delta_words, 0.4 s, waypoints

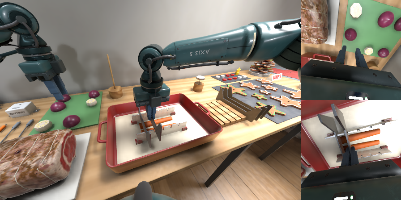R 3 266 280, -1 100 0, 95 1 31, 3. L -324 187 313, 0 100 0, -29 0 96, 29. Base. Head -3 34. Camera 338, 0 56 83, 100 0 0

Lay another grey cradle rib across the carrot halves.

R down 22 near 1 close 3 L right 0 B500500500
